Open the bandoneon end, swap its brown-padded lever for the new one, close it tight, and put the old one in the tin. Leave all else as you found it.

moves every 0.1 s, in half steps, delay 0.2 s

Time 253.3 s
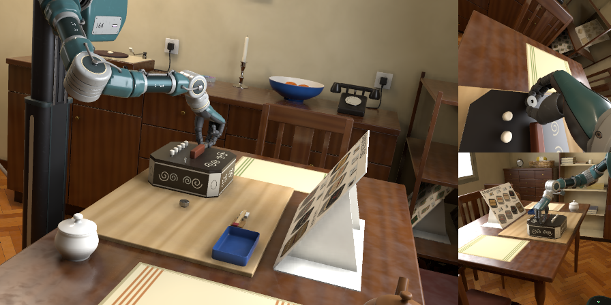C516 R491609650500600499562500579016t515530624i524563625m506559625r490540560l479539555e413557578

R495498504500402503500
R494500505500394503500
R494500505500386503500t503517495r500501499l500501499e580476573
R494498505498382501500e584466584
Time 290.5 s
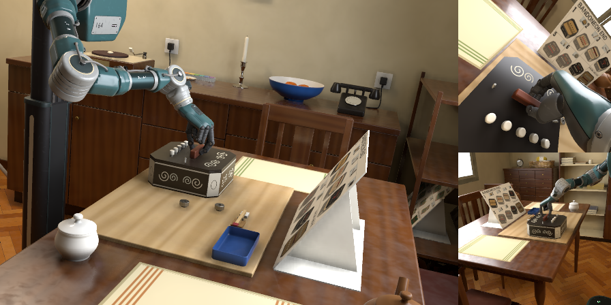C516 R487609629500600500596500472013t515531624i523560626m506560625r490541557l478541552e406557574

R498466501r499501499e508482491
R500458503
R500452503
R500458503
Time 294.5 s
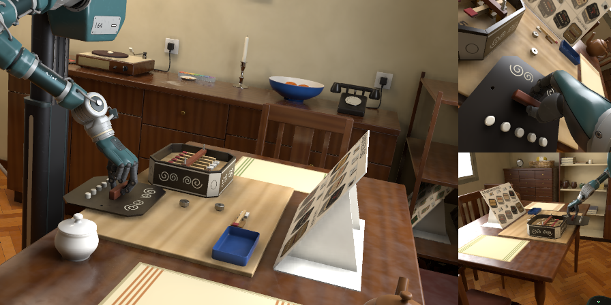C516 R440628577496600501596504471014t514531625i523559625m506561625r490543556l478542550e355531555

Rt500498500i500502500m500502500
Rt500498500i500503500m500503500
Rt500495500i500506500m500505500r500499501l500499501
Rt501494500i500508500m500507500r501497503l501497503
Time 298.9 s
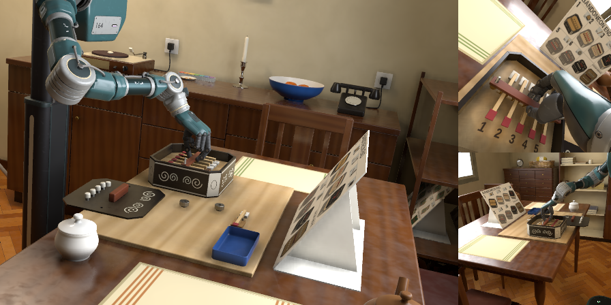C516 R486614629500600500596500472013t515530624i524558626m506559626r490540566l479539560e404559575

Rt501513496i499494497m500495497
Rm499494498r500500497l501501497
Rr500500497l501500497
R500496503
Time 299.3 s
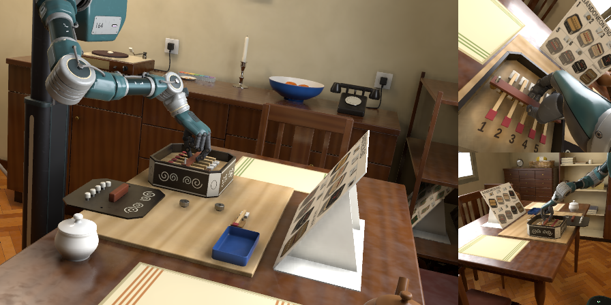C516 R485615629500600500596500472012t515532624i524559625m507559625r490540564l479539557e404559575

R500482503r500500497l500500498
R500466503
R498458501r500501497l500500498e508480488
R498458501
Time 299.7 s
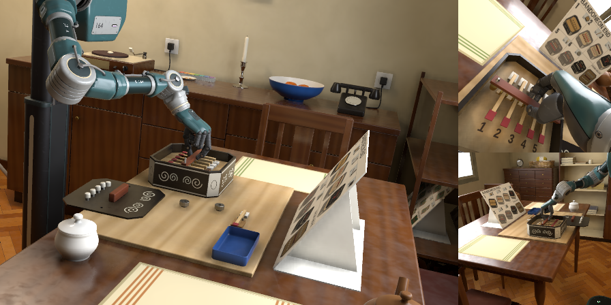C516 R486612629500600500596500472012t515532624i524559625m506559625r490540560l479539554e404559574

R500464503r500501498l500501498
R498474504
R498486504
Rr500501499l500501499
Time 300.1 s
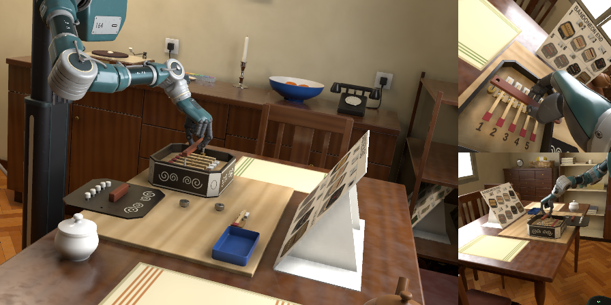C516 R485604629500600500596500472012t515532624i524559625m506559625r490541558l479540552e406555573

R500498503
hold
Rm500494497r499501499l500501499
hold
R512500498
R533498493
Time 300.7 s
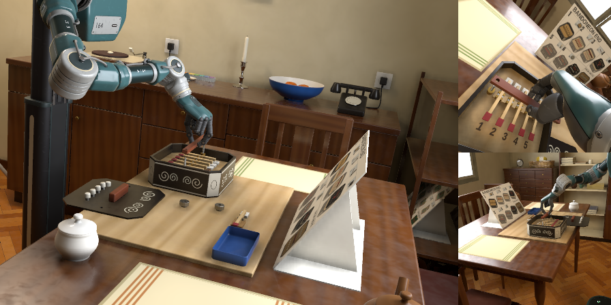C516 R485603629500600500596500472012t515532624i524559625m506559625r490542556l478541551e406555572

R562496484500498500500
R590496476e546482514
R606494471e556478520
R610494470e560480528
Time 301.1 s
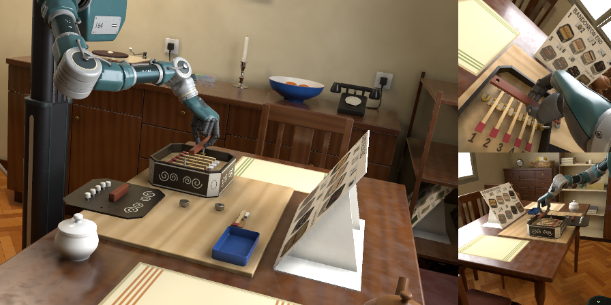C516 R492603627500600500596500473011t515532624i524558625m506558625r490542556l478542551e410554574

R606508471499500498500e557488536
R600532473e554496546
R583562477e544508552
R560586484e534518555
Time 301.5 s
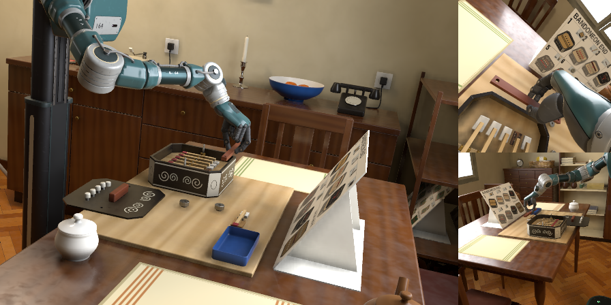C516 R516603620499600500596501473011t515532624i524558625m506558625r490542556l478542551e423550580

R535596489
R516588494
R504570499
R500546503
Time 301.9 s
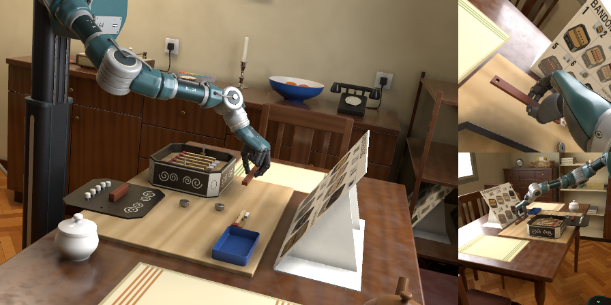C516 R530619616499600500596501473011t515532624i524558625m506558625r490542556l478542551e431553591

R497528503t500506499i499497500m500497499
R497516503t501500500i500499500m500499500
R498508501t500499500i500501500m500501500
Rt500499500i500502500m500502500
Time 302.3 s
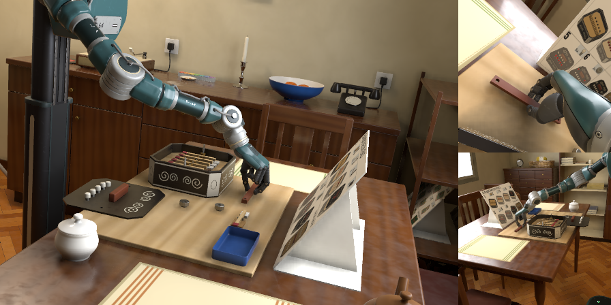C516 R531630616500600500596500473012t515532624i524559625m506558625r490542556l478542551e431557597

Rt500498500i500503500m500503500
Rt500497500i500503500m500503500
Rt500494500i500507500m500506500r500500503l500499503
Rt500494500r500499504
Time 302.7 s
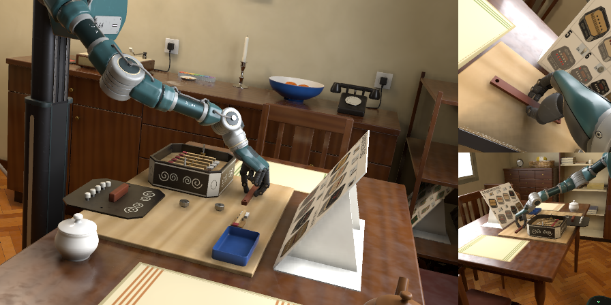C516 R531631616500600500596500473016t515530624i524560625m506561625r490542556l478542551e431557597

R498500504t500494500i500505500m500504500r500498507l501498506
R498490504i500503500l501499503
R498468504r500500504l501498503
R498436501500498500500t500501500r500500502l501499503
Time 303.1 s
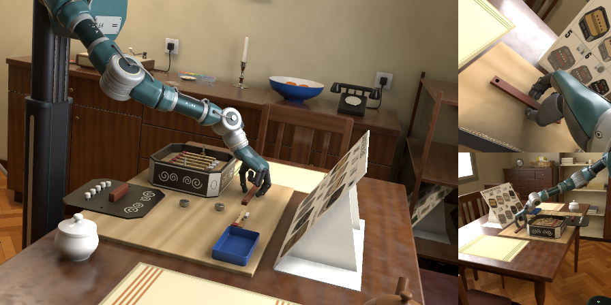C516 R531632616500600500596500473027t515524624i524566625m506566625r490541560l478541554e431557597

R494406502500494500500t500503500i500499500r500500502e497464453
R487388503500486500500t500506500i500495500m500495500r500500502l500500502e493454443
R477386504500476500500e485452439
R461402507501460502500i500495500m500495500r500500501
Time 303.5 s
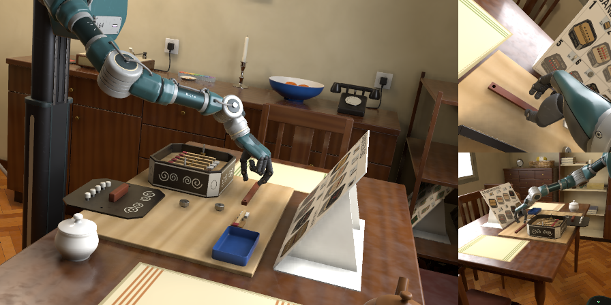C516 R531619616501600500597499475029t515524624i524568625m506567625r490540564l479539558e430553591

R444430508500442503500t500503500i500496500
R432460510500426503500t500503500
R425482511500418503500t500503500m500499500
R422496511501416502500t499500500
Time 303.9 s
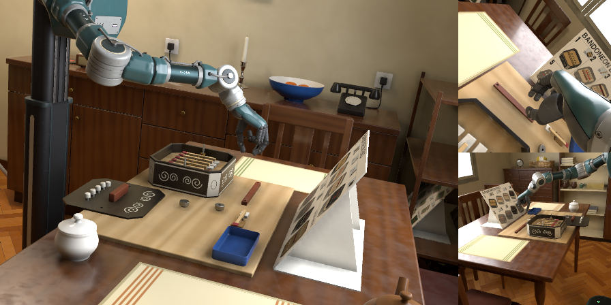C516 R523599617500600499600500503018t515529624i524562625m506562625r490540566l478539559e424544577

R421500509501414502500t500504499i499497499m500497499r500500499
R421504509501414502500t500501500i499500500m500500499r500499500
R422510511501416502500t500502500i500499500m500499500r501500500
R431526511501424502500t500505499i500498499m500498499r500500499l501501499
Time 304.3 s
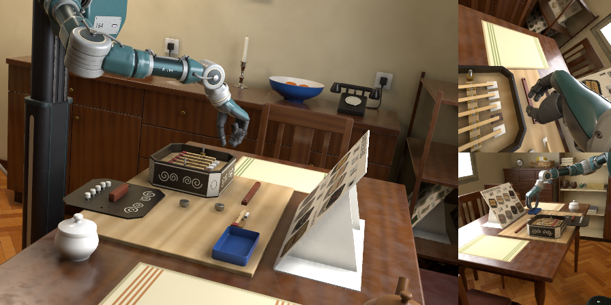C516 R507597618500600499580501560014t515531624i524560625m506560625r490540566l478539559e414539567

R442544509501436502500t501510497i500495498m500495498r500500497l501500497
R461550507501456502500t500499501i500502501m500502501r500500501l500500501
R480542504501480502500
R493528504500494500500r500500502l500500502
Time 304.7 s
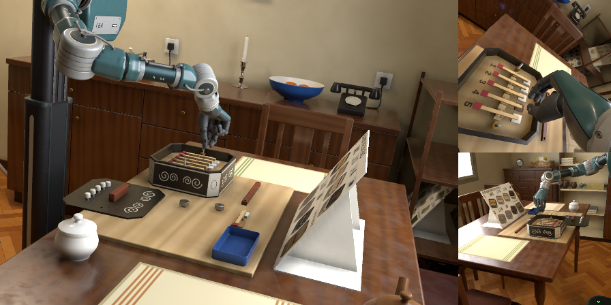C516 R492602620501600499537501593006t515537623i523557624m506558624r490540565l479539558e411542566

R497518503500498500500i500501500m500501500
R500510503
hold
hold
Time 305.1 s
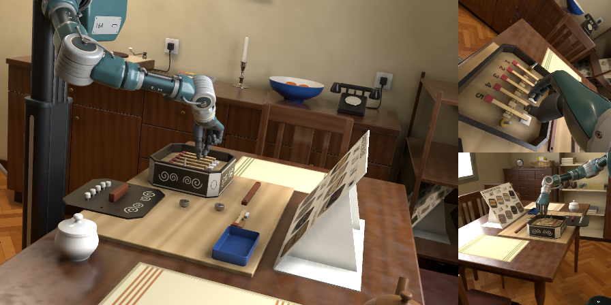C516 R489609620501600500527500596013t515533625i523561626m506561626r490540566l479539560e411545568

R498498501
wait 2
R501512504
R501524507e509506508
R500528506
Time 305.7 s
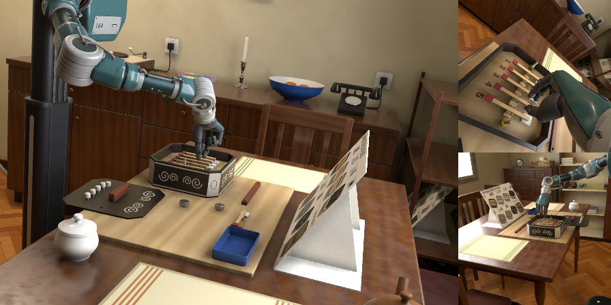C516 R490610620500600500528500596013t515533625i523561625m506561625r490540566l479539560e411545568

R500524503t500504500i500497500m500498500
R498518504t500506500i500495500m500495500
R498512504t500506500i500495500
Rt500506500i500494500m500495500
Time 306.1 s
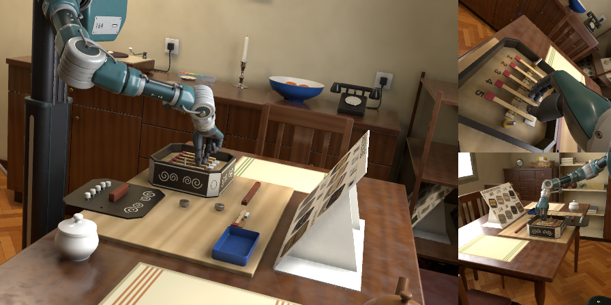C516 R490616620500600500528500596010t515534625i523559626m506560625r490540566l479539560e412547570

R498502501t500504498i500498499m500499499
Rt501512496i499495498m500496498r500500498l500500498
Rt502518492i498492496m499493496r500500497
Rt502519492i498491496m499492496r500500497l501500497
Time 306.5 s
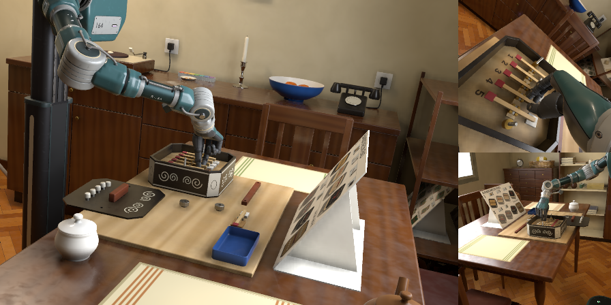C516 R490617621500600500528500596005t515537625i524556626m506557625r490540566l479539560e412548570

Rt502519493i498490496m499491496r500500497
Rr500500497l501501497
Rr500500497
R500496503r500500497l500500498
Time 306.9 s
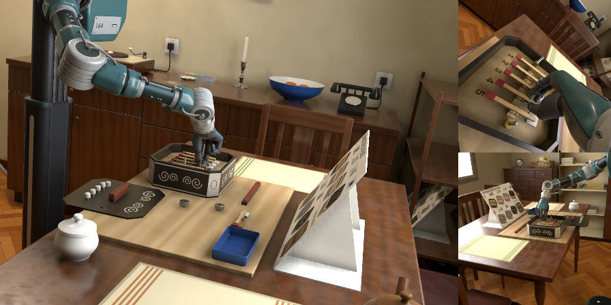C516 R490617620500600500528500596003t515539624i524556625m506557625r490540562l479539556e412548570

R500486503r500500497l500500498
R500474503
R500468503
R498466504r500501498l500501498
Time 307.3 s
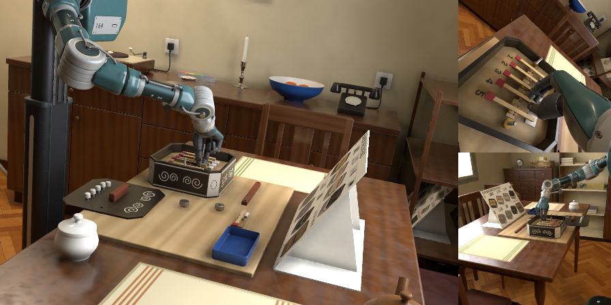C516 R490615620500600500527500596003t515539624i524556625m506557625r490540559l479540553e412547570

R498462504
R498456501
R498448501r499501499l500501499
R500442503
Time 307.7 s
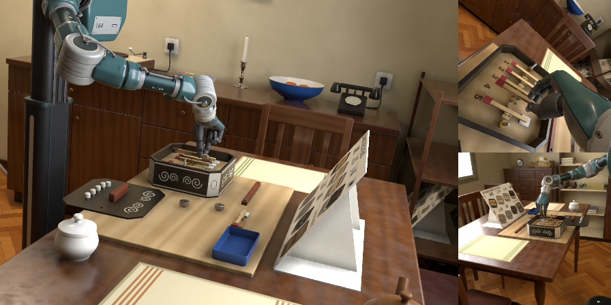C516 R490607621501600500527500596003t515539624i524556625m506557625r491541557l479541551e411545568

R500450503e505476490
R500466503r500502500e505480493
R500484503500500503500
R498494504
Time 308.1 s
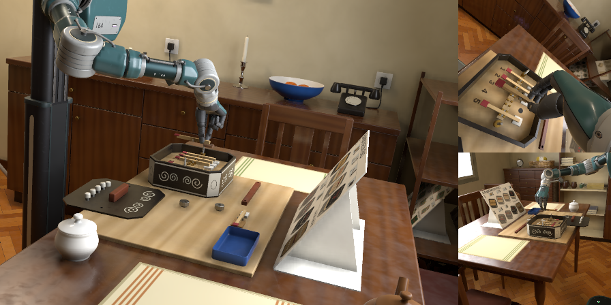C516 R490597620501600500528500596003t515539624i524556625m506557625r490541556l478542551e411540566

R498498504500500500500
hold
B501499500
B505496502
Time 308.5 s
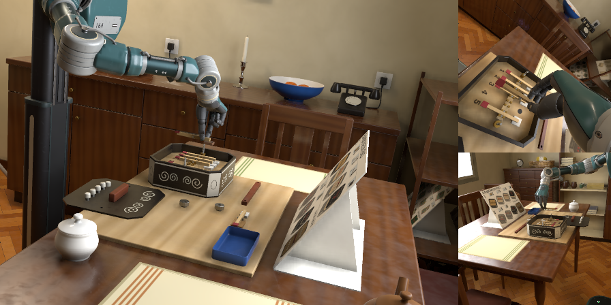C516 R490595621500600500528500596003t515539624i524556625m506557625r490543556l478542551e412538565

B513489506
B524480510
B534473514
B541467517
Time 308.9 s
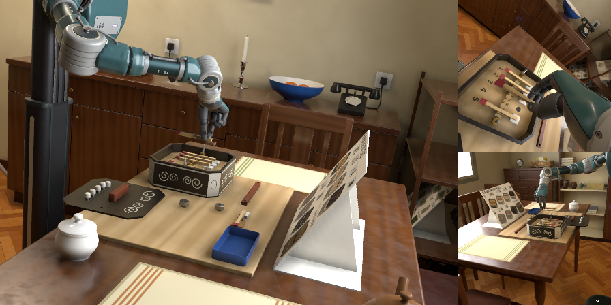C516 R492595618500600499526501596003t515539624i524556625m506557625r490543556l478542551e414539563

B545463519
B548461520
B549462520
B547463520
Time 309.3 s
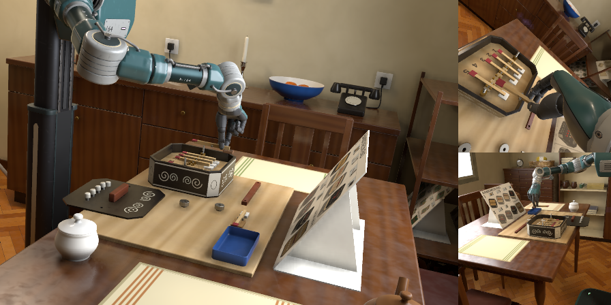C516 R506596603500600500521500598003t515539624i524556625m506557625r490543556l478542551e429539546

B543465518
B537470516
B530476512
B521483509
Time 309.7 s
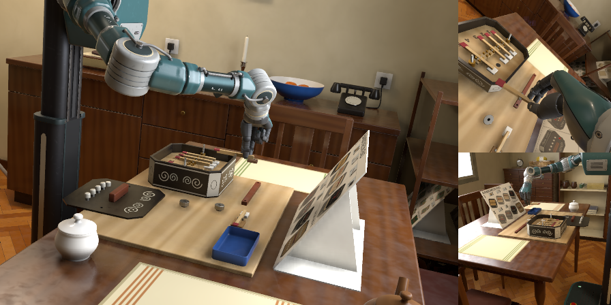C516 R522596588500600500516500599003t515539624i524556625m506557625r490543556l478542551e449539526

B511491505
hold
hold
hold
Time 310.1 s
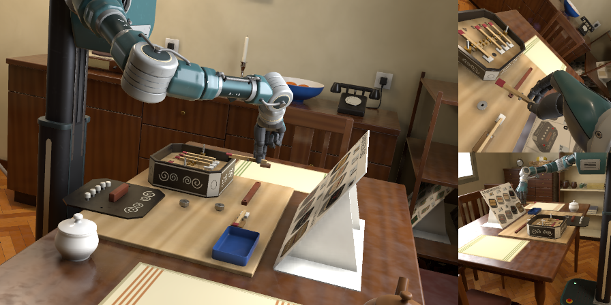C516 R529596583500600500513500599003t515539624i524556625m506557625r490543556l478542551e459538517

hold
hold
hold
hold
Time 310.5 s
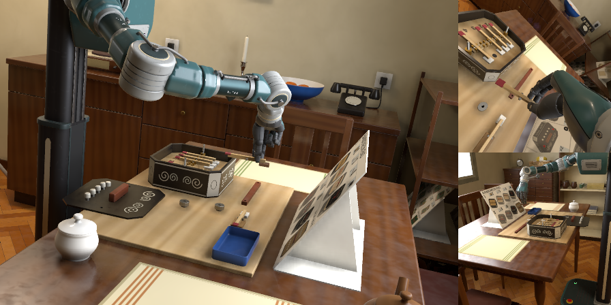C516 R528595583500600500514500599003t515539624i524556625m506557625r490543556l478542551e458538517

hold
R493500482499514498500
R488500458499532498500
R482500432500550497500
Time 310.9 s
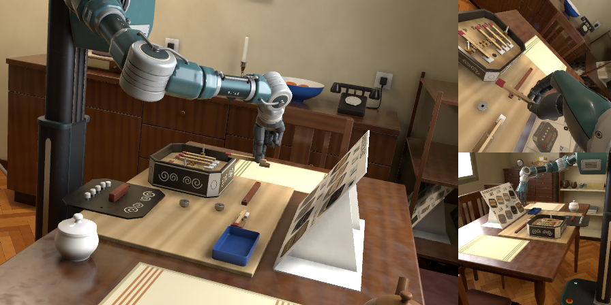C516 R528596583500600500515500599003t515539624i524556625m506557625r490543556l478542551e458539517

R479500416499562496500
R476500410499568496500
R478500412497570497500
R479500410497570497500
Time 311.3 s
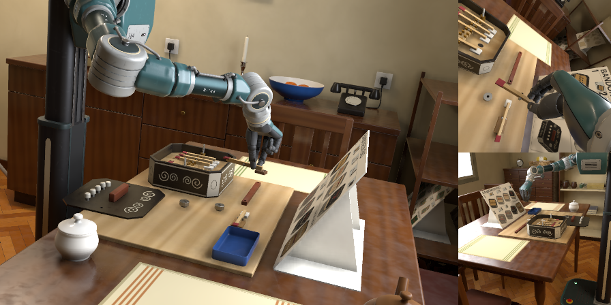C516 R525596566502600499552500586003t515539624i524556625m506557625r490543556l478542551e445536508

R479500410497568497500
R479500410496568498500e438476479
R479502410496570498500
R479504410496570498500
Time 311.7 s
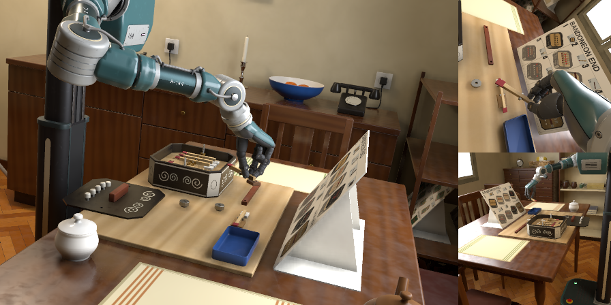C516 R520596546502600496587500549003t515539624i524556625m506557625r490543556l478542551e428532501

R478510412496568498500
R480530417494564500500
R484554425496558501500
R489574447497542500500
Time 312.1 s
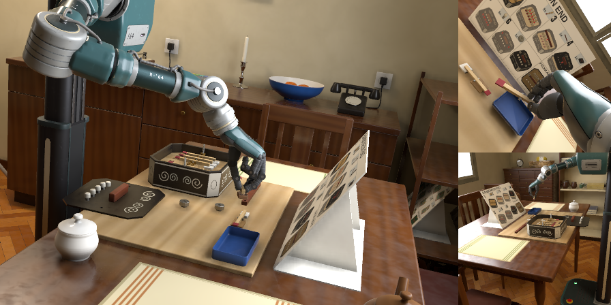C516 R516598526500600493600500500003t515539624i524556625m506557625r490543556l478542551e418529498

R493584470497526500500
R495568488498512501500
R496544498
R498524501
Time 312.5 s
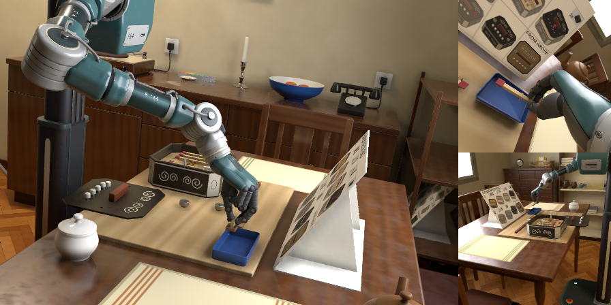C516 R514614516497600492596500473003t515539624i524556625m506557625r490543556l478542551e417535500

R498514504
R500506503499502498500
hold
hold
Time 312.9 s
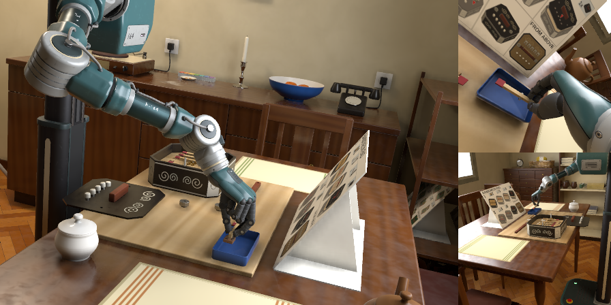C516 R514619516497600491596500473003t515539624i524556625m506557625r490543556l478542551e418538502

hold
hold
hold
R498496504
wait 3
R500508506496500495500e501502502
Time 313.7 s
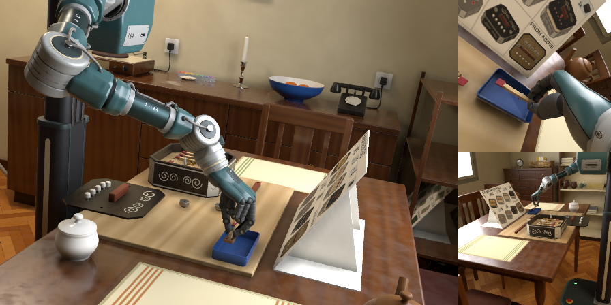C516 R514619516498600491596500472003t515539624i524556625m506557625r490543556l478542551e418539502

R502520509495500491500
R501528510496500493500t503517493i498489496m500491495r500500499
R500530506
R498530504499500498500
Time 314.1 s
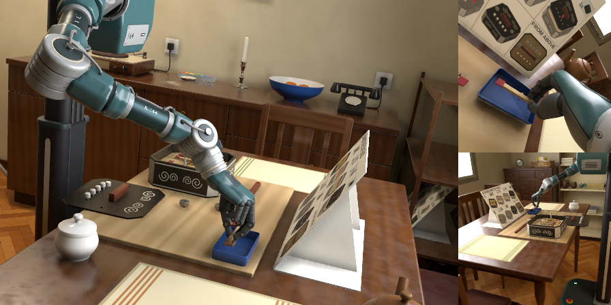C516 R514622517501599489596496472003t515539624i524556625m506557625r490543556l478542551e418540502

R498528504t502514495i498492497m499493497
R497520503t500505499i499498499m499498499
R498510501t499500500i500501500m500501500
R498504501t500499500i500502500m500502500
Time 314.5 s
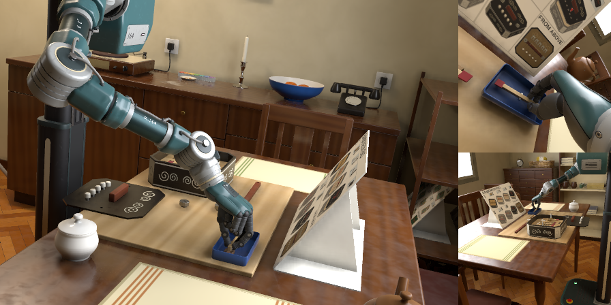C516 R514628517502599489596494472003t515538624i524556625m507556625r490543556l478542551e419544504

Rt500499500i500502500m500502500
Rt500498500i500502500m500502500
Rt500496500i500504500m500504500
R500498503i500503500m500503500r500500501l500500501
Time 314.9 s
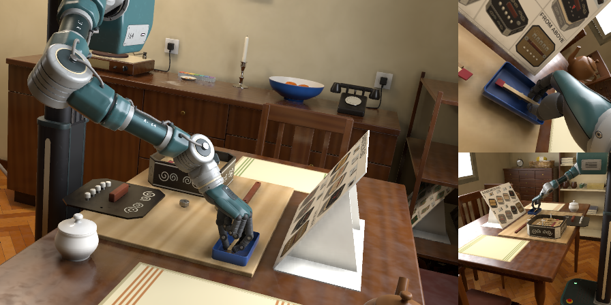C516 R514629517503599489596494472007t515536625i524558625m507559625r490543556l478542551e419545505

Rr500497503l501497503
R500494503r500498506l500499504
R498478501r500499504l501498504
R498456501r500500503l500500505
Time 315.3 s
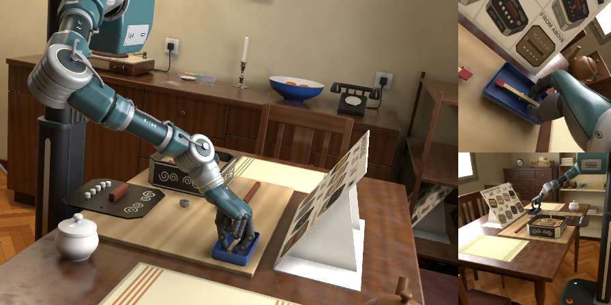C516 R514629517502599489596494472014t515532625i524561625m507562625r490541558l478540552e419545505

R500428503500498500500r500500502
R501406507500492500500t500497500i500503500m500502501r500500502l500500504
R502394514500478500500r500500502l500500502
R501396523501464502500r500500502
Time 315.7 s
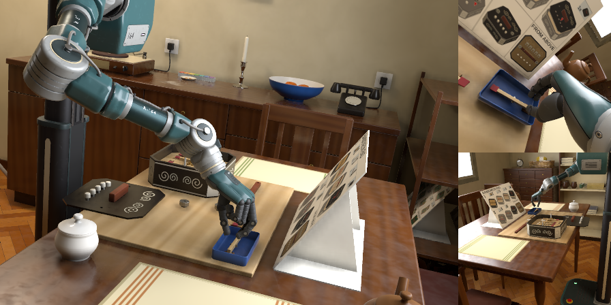C516 R515618517503599488596494473014t515532625i524562625m507562625r490541562l478539558e417540502

R502422530504448502500r500500502e489444483
R503454537504436502500r500500502e500450487
R504476539503432503500l501500500
R505488537503432503500
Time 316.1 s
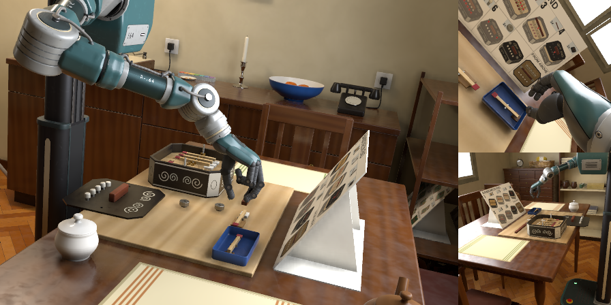C516 R515599522505599491600495504019t515530625i524564625m507564626r490541565l478539559e414528498

R505496537503434503500
R507500539503434503500
R508502543503426503500
R507498546503420503500
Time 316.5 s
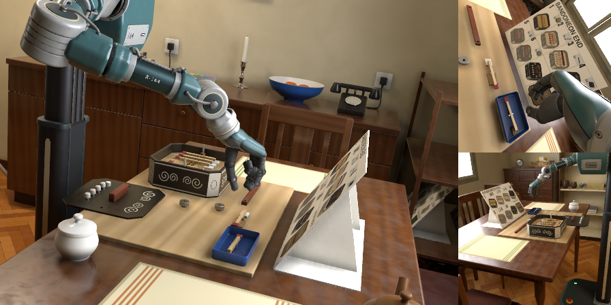C516 R516597530506600495586497551019t515530625i524564625m507564626r490541566l479539559e417524497

R507498552503412503500
R508498556501404502500
R509500558500398503500e602524537
R508500559498396504500e612514546
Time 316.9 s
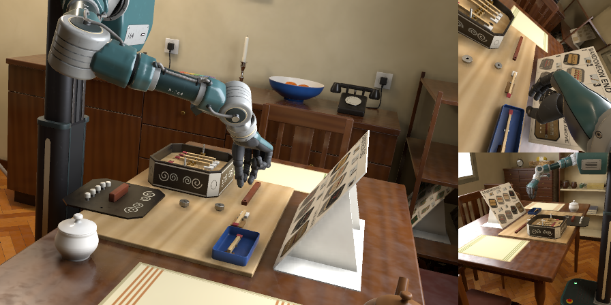C516 R518597540506600501541497591019t515530625i524564625m507564626r490541566l479539559e428529500

R509500560497398505500
R509500560497398505500
R508504559495398504500e606498573
R507512557494398502500e600490578
